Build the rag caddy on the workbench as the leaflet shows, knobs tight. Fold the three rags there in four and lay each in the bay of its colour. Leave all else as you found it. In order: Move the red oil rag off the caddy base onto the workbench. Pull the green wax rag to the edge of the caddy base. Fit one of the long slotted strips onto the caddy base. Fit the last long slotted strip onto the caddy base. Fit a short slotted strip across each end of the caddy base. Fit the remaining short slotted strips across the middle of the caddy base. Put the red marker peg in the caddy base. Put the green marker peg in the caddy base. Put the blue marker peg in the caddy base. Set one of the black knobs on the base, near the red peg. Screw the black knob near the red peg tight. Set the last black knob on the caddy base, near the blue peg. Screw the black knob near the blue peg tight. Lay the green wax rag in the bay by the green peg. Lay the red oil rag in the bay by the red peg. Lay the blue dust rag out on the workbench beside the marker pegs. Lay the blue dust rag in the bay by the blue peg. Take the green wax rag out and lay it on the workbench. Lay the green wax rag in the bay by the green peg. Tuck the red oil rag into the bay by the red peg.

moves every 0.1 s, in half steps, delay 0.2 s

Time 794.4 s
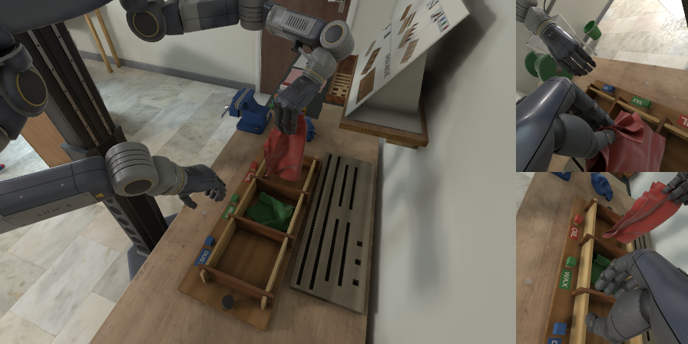C548 R465626345500600500565500576033t515523624i521571625m504572625r487572622l472574609e387571279 L518607390494600495580508559000t516461625i522448626m504450625r488453622l472451609e496557463

R480500541500506500500t500500501m500497500r500498500 L499530501499502501500
R485502532t500503500i500498500m500499500l500499500 L497522503
R489502522500502500500t500498500i500501500m500499500 L497514503
R492500512500502500500i500501500
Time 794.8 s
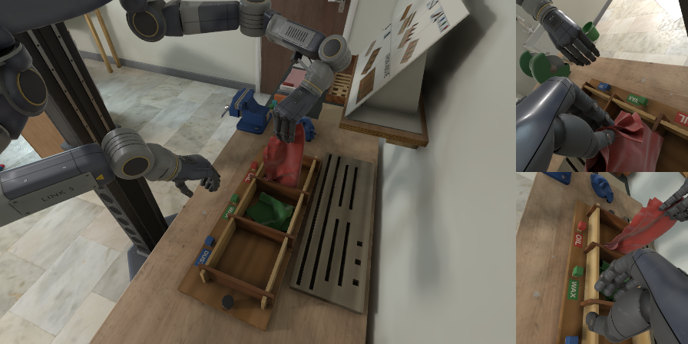C548 R461626354500600500569500573029t515526625i521569625m504570625r487570622l472572609e390571279 L518614390493600495581509558000t516461625i522448626m504450625r488453622l472451609e496561462

Rt500498500
L497498500
hold
hold
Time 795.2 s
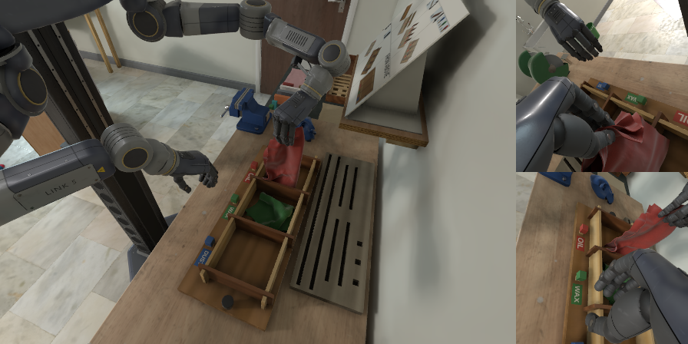C548 R460626356500600500569500572030t515524624i521569625m504570625r487570622l472572609e390572279 L518615390493600495581509558000t516461625i522448626m504450625r488453622l472451609e496562463

hold
hold
hold
hold
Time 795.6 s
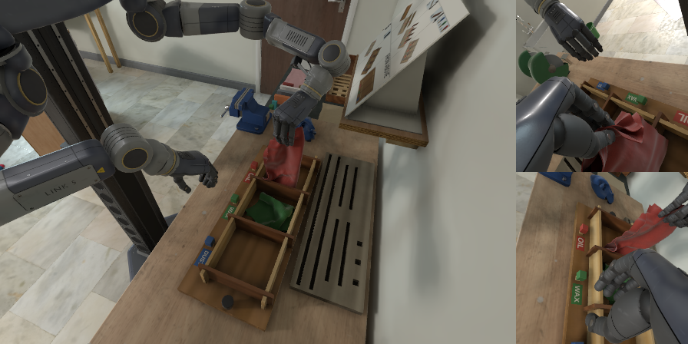C548 R460626355500600500569500572030t515524624i521569625m504570625r487570622l472572609e390572279 L518615390493600495581509558000t516461625i522448626m504450625r488453622l472451609e496562462

L497504503
L497512503499500501500e500502497
Re501498499 L499518504499498501500
L502520507497496503500
